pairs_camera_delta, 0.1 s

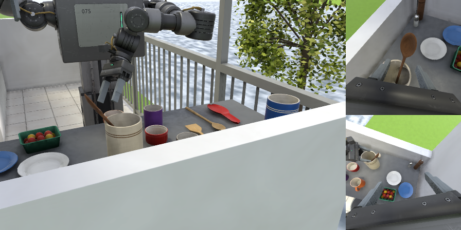R -516 -304 877, 32 92 -22, -58 0 -81, 110. L -205 -52 952, -24 94 -25, -72 0 69, 67. Camera 1396, 0 -92 -39

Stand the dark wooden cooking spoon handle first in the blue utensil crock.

R: position x=-1 y=+0 z=+0 | L: position x=-2 y=+7 z=-1
